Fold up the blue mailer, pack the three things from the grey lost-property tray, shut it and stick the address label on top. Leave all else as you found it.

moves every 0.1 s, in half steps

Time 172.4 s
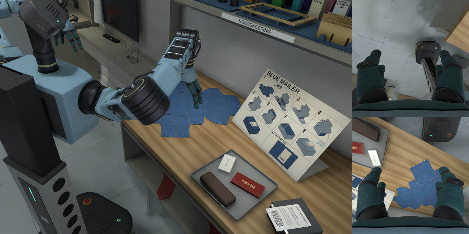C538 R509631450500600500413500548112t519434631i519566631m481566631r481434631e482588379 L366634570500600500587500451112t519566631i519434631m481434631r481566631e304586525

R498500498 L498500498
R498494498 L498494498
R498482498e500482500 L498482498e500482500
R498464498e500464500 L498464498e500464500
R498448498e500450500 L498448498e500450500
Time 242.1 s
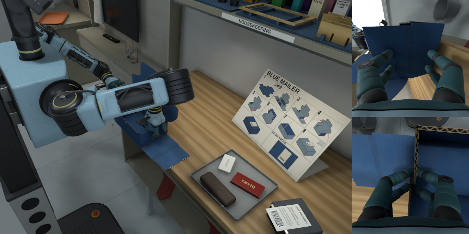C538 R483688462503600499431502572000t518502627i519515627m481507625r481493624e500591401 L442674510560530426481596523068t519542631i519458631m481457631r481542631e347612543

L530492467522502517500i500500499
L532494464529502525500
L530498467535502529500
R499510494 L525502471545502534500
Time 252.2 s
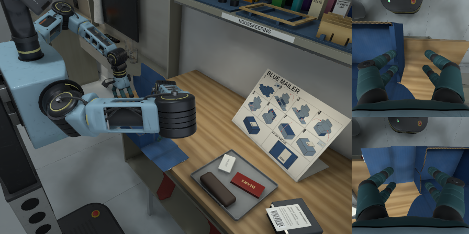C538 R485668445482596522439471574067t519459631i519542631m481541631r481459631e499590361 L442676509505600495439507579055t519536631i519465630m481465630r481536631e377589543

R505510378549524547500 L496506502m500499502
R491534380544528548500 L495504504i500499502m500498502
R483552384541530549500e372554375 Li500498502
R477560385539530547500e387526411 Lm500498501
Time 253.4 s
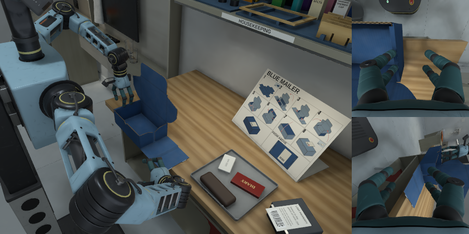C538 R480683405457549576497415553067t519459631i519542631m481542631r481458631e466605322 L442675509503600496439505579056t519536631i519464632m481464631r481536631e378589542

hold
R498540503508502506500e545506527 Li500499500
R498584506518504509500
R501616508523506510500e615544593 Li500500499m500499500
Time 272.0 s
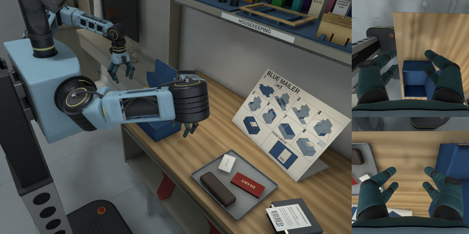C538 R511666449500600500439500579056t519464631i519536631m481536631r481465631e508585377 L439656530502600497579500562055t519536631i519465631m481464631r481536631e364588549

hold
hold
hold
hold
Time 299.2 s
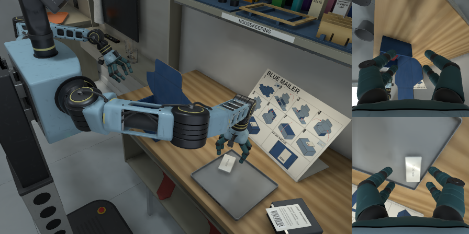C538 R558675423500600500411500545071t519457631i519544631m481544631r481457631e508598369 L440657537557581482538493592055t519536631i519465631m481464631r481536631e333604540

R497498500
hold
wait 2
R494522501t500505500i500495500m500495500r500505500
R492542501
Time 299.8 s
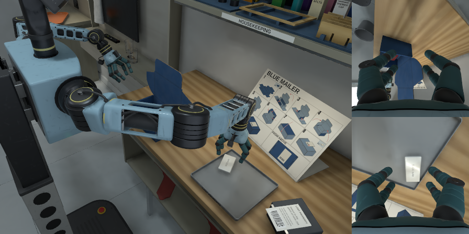C538 R557675424500600500411500545071t519457631i519544631m481544631r481457631e508598369 L440657537557581482538493592055t519536631i519465631m481464631r481536631e333604540

R490552500t500505500
R491548498500498500500t500501500i500499500m500499500r500501500
R493546500t500505500i500493500m500493500r500507500
R496546499t500501500i500499500m500499500r500501500
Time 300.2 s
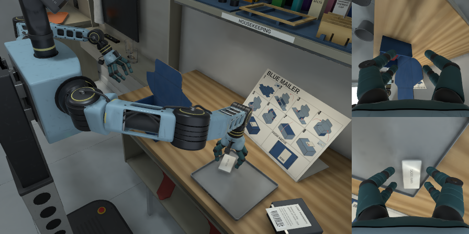C538 R556683424500600500411500545062t519462631i519539631m481539631r481461631e508601371 L440657537557581482538493592055t519536631i519465631m481464631r481536631e333604540

R498542499t500505499i500493499m500493499r500507499
R498536499t500499500i500501500m500501500r500499500
R498530499i500501500m500501500
R498524499
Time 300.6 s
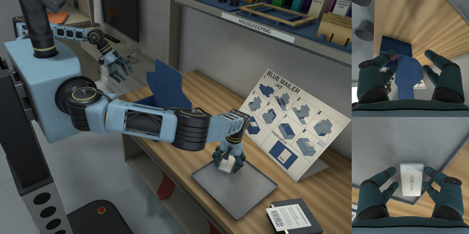C538 R556691424500600500410500544056t519464631i519536631m481536631r481465631e509604373 L440657537557581482538493592055t519536631i519465631m481464631r481536631e333604540

R498514499
R498506499
hold
Rr500499500
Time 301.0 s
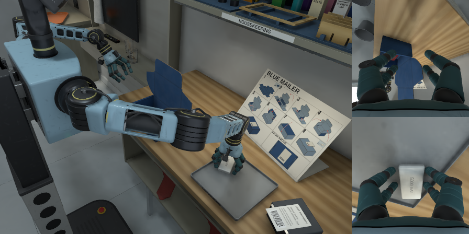C538 R556693424500600500410500544057t519463631i519537631m481537631r481463631e509605373 L440657537557580482538493592055t519536631i519465631m481464631r481536631e333604540

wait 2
Rt500505500i500495500m500495500r500505500
hold
Rt500505500
Rt500505500i500495500m500495500r500505500
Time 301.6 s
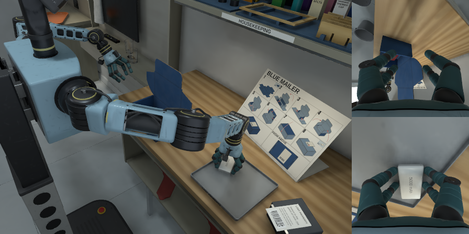C538 R556693424500600500410500544049t519468631i519534631m481534631r481466631e509605373 L440657537557580482538493592055t519536631i519465631m481464631r481536631e333604540

Rt500505500i500495500m500495500r500505500
Rt499500500i500495500m500495500r500505500
Rt500499500i500500499m500500499r500505500
Rt500503499i500496499m500496499r500504499
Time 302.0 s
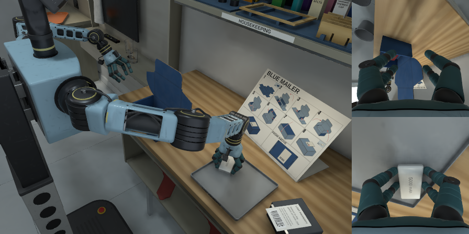C538 R556693424500600500410500544048t518468631i519533631m481533631r481469631e509605373 L440657537557580482538493592055t519536631i519465631m481464631r481536631e333604540

Rt500508498i500490498m500490498r500510498
Rt500512498i500483497m500483497r500516497
Rt500512498i500481496m500481496r500518496
Rt500511498
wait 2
R498474499
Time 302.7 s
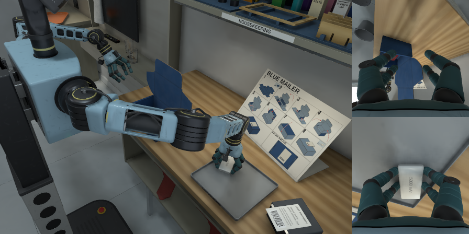C538 R556693424500600500410500544045t519471631i519532631m481531631r481470631e509605373 L440657537557580482538493592055t519536631i519465631m481464631r481536631e333604540

R496448499
R482426507500496500500e496464479 Le502496501
R464422515500490500500
R435434529500482500500
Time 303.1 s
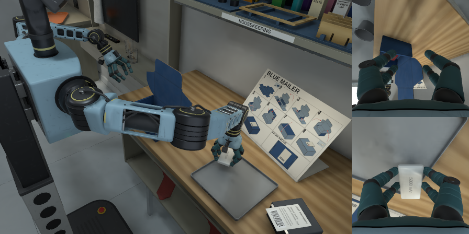C538 R554683425500600500409500542045t519471631i519532631m481531631r481470631e508600370 L440657537557581482538493592055t519536631i519465631m481464631r481536631e333603540

R410448542500474500500
R394458550500468500500
R387462553499466502500
R386464554500464503500
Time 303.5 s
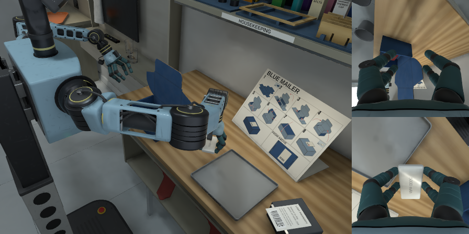C538 R535674434501600500403501524045t519471631i519532631m481531631r481470631e507597367 L440657537557581482538493592055t519536631i519465631m481464631r481536631e333603540

R386466557500464503500
R389470564500464503500e507478533
R391474571500462503500
R397480580500458500500
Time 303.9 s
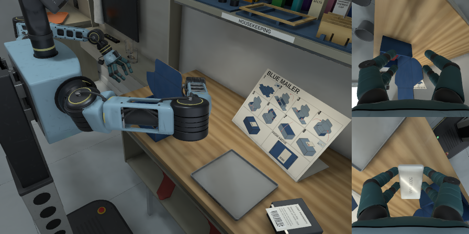C538 R517670446500600500400500502045t519471631i519532631m481531631r481470631e508594371 L440657537557581482538493592055t519536631i519465631m481464631r481536631e333604540

R405486586500456500500
R411492593502454501500
R415498599500454503500
R418502601500452503500
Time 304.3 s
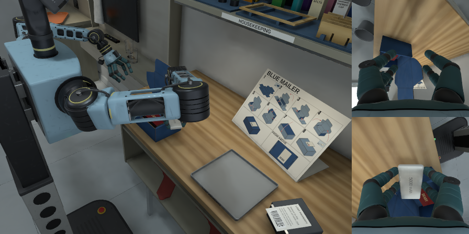C538 R502668462500600499403500475045t518471631i519532631m481531631r481470631e510592387 L440657537557581482538493592055t519536631i519465631m481464631r481536631e333604540

R421502604502452501500e490498616
R423502605502454501500
R424502603502454501500
R430502592502458501500
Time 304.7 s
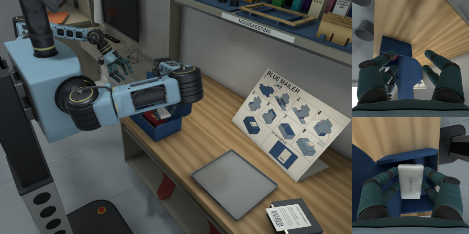C538 R489669480500600499414499449045t518471631i519531631m481531631r481470631e507592407 L440657538557581482538493592055t519536631i519465631m481464631r481536631e333603540

R442500576503464500500
R461500548504478501500
hold
hold
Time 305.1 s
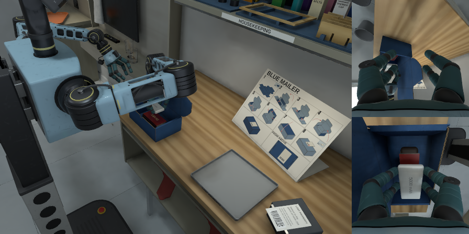C538 R483669488500600499421500439045t519471631i519531631m481531631r481470631e504594417 L440657538557580482538493592055t519536631i519465631m481464631r481536631e333603540

hold
hold
hold
hold
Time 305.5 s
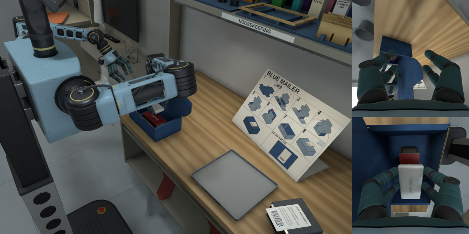C538 R483669489500600500421500439045t519471631i519531631m481531631r481470631e504594417 L440657538557580482538493592055t519536631i519465631m481464631r481536631e333603540

hold
R501498496
hold
hold
hold
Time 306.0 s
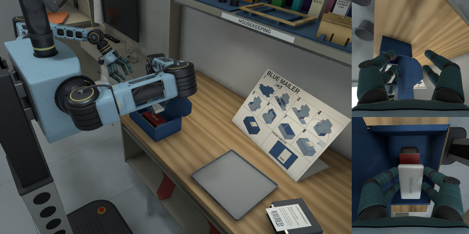C538 R483669488500600500421500439045t518471631i519531631m481531631r481470631e504594417 L440657538557580482538493592055t519536631i519465631m481464631r481536631e333603540

R501526498
R503554500
R503564500
R501556498
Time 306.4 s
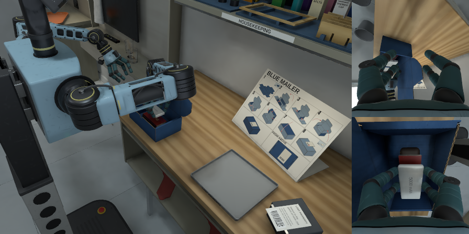C538 R483676489500600500421500439045t519471631i519531631m481531631r481470631e503597419 L440657538557580482538493592055t519536631i519465631m481464631r481536631e333603540

R500544497
R500532497
R500520497
R500508497
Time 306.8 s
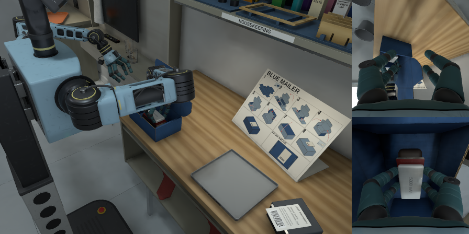C538 R483683489500600500421500439045t519471631i519531631m481531631r481470631e503601420 L440657538557580482538493592055t519536631i519465631m481464631r481536631e333603540

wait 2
Rt500508498i500487497m500487497r500513497
Rt500503499i500495499m500495499r500504499
Rt500499500i500501500m500501500r500499500
Rt500497500i500503500m500503500r500497500
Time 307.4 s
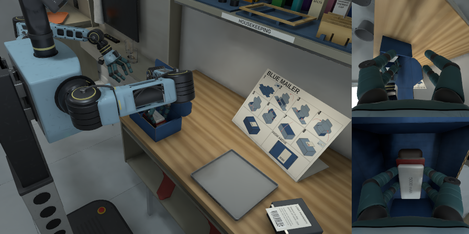C538 R483683489500600500421500439046t519470630i519532631m481532631r481469631e503601420 L440657538557580482538493592055t519536631i519465631m481464631r481536631e333603540

Rt500495500i500505500m500505500r500495500
Rt500491500i500508500m500508500r500491500
Ri500505500m500506500r500493500
Rt500496500m500503500
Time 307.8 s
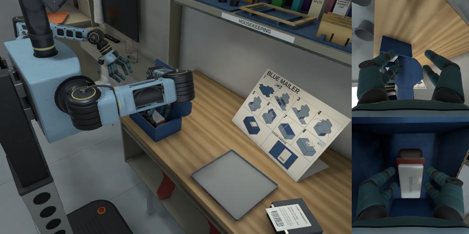C538 R483683489500600500421500439061t518462631i519539631m481538631r481462631e503601420 L440657538557580482538493592055t519536631i519465631m481464631r481536631e333603540

hold
hold
R500494497
R500468497
R501440496
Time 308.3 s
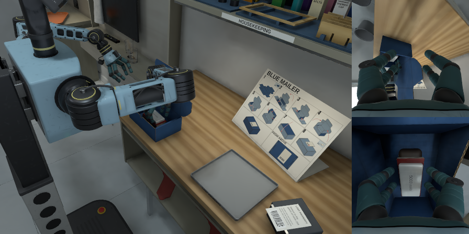C538 R483680489500600500421500439062t518461631i519539631m481539631r481461631e503600419 L440657538557580482538493592055t519536631i519465631m481464631r481536631e333603540

R508426483
R518430466
R531452443
R541474426e523474427
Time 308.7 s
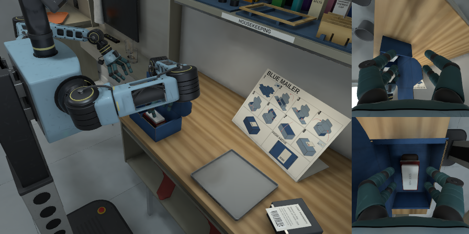C538 R487670483500600501421501439062t518461631i519539631m481539631r481461631e506594413 L440657538557580482538493592055t519536631i519465631m481464631r481536631e333603540

R548488413e522482419
R548494413
R542500424
R533506440
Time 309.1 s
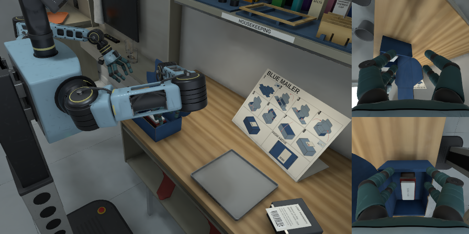C538 R495669469500600501421500439062t518461631i519539631m481539631r481461631e509592398 L440657537557580482538493592055t519536631i519465631m481464631r481536631e333604540

R522516461
R510526480
R503532492
R500532497
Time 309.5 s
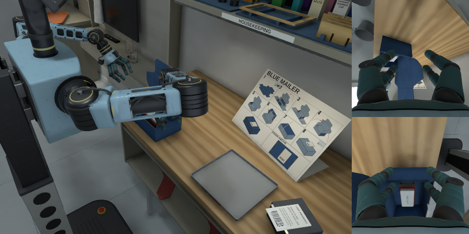C538 R497674466500600500421500439062t518461631i519539631m481539631r481461631e510594394 L440657538557580482538493592055t519536631i519465631m481464631r481536631e333603540

R500524497
hold
hold
R500512497m500500501r500501501
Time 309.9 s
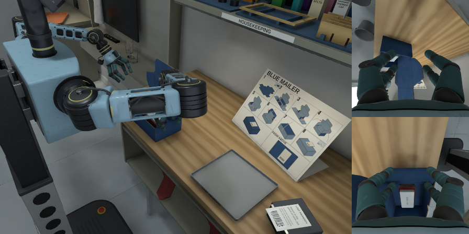C538 R497674466500600501421500439062t518461631i519539631m481539630r481460630e510595394 L440657537557580482538493592055t519536631i519465631m481464631r481536631e333603540

hold
hold
L530502517489498479500t500504500i500496500m500496500r500504500
Rm500500501 L558504536479494459500
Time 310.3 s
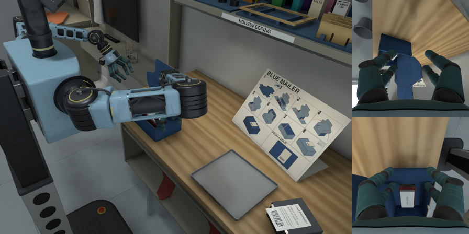C538 R497674466500600501421500439062t518461631i519539631m481539630r481460631e510595394 L443657538561576479538495592058t519538631i519463631m481463631r481537631e334603540

Rm500500502 L576506555471490445500
Rr500501501 L583506563469488441500
L585506567472488444500
L588508567476494449500
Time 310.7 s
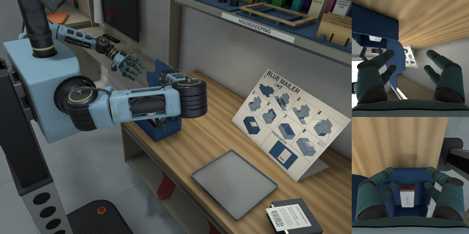C538 R497674466499600501421500439062t518461631i519539631m481539631r481461631e510595394 L457658548583548471533501594063t519540631i519461631m481461631r481539631e341603545

L590508556482508461500
L593504540487524470500
L585498507491530478500
L569498475493532482500
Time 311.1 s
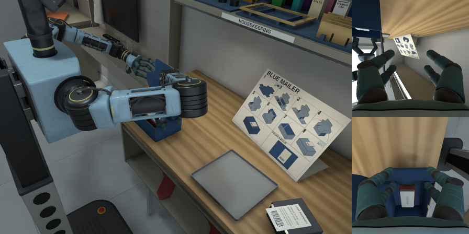C538 R497674466499600501421500439062t518461631i519539631m481539631r481461631e510595394 L472658554584531456546502589063t519540631i519461631m481460631r481539631e360608550

Rm500500501 L533498450494526488500
L497498438496520492500
L472496434
L463496429
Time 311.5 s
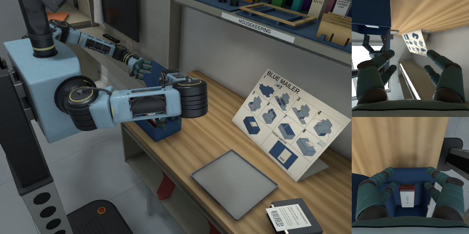C538 R497674466499600501421500439062t518461631i519539631m481539631r481461631e510595394 L472658543580526446555502583063t519540631i519461631m481461631r481539631e364610550

L467496425502494501500
L479496419504484505500
L496496419504480508500i500498500
L515498421502484507500m500498501
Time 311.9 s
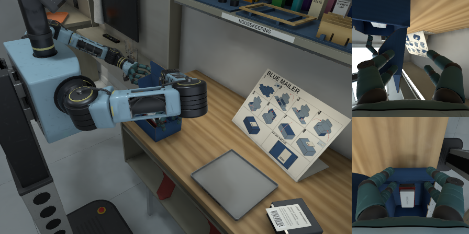C538 R497674466499600501421500439062t518461631i519539631m481539631r481461631e510595394 L468658532583529453549502587063t519540631i519461631m481464631r481539631e354609549

L538500431498504499500m500495501
Rm500501500 L555502444494526491500m500494501e574516511
L564502458491544486500m500493500
L563502470489550484500m500494500
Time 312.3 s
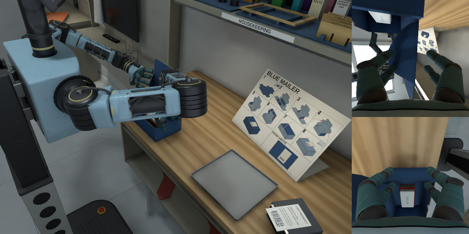C538 R497674466499600501421500439062t518461631i519539631m481539631r481461631e510595394 L476658522579525444558502582064t519540631i519460631m481460631r481539631e364611550

L556502472488550486500
L545502474487544488500
L529500479492530491500m500500501
Lm500502500
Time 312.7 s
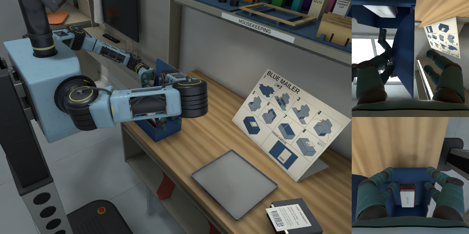C538 R497674466500600501421500439062t518461631i519539631m481540631r481461631e510594394 L483658517562514423578502563064t519540631i519460631m481456631r481539631e382616549

Lm500503500
Rm500500501 Li500501501m500503500
Lm500503500
Lm500504500
hold
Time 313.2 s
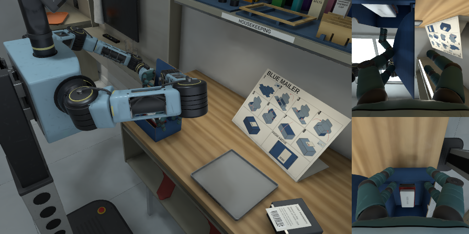C538 R497674466499600501421500439062t518461631i519539631m481539631r481461631e510594394 L484658517561514422579502561064t519540631i519460631m481458631r481539631e383616548

Lm500504500
L506500499
Lm500504500
hold
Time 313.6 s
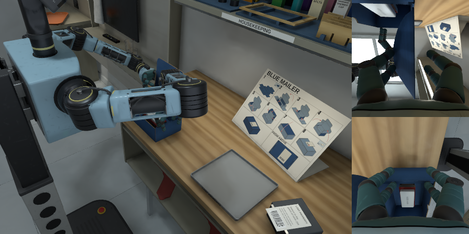C538 R497674466499600501421500439062t518461631i519539631m481539631r481461631e510594394 L484658517561514422579502561063t519540631i519460632m481460631r481539631e383616548

hold
hold
Rt500499500i500501500m500501501r500499500 Lt500495500i500504500m500501500r500495500
Lm500499500
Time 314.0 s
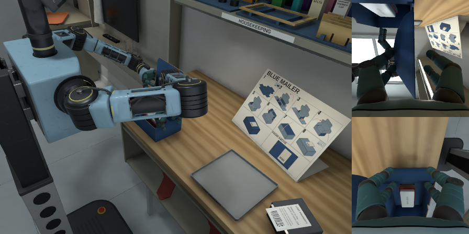C538 R497674466499600501421500439062t518461631i519539631m481539631r481461631e510594394 L484658517561514422579502562060t519538631i519461632m481460631r481538631e383616548

Lt500495500i500504499r500495500
Lt500495500i500499499r500495500
Lt500495500r500495500
Rm500502501 Lt500495500i500499500r500495500
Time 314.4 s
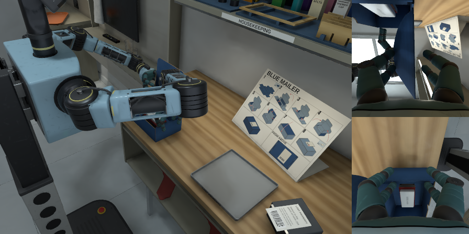C538 R497674466499600501421500439063t518460631i519540631m481539631r481461631e510594394 L484658517561514422579502562055t519532631i519461631m481459631r481532631e383616548

L501500498t500495500r500495500
Lt500495500r500495500
Lt500495500r500495500
Lt500495500r500495500
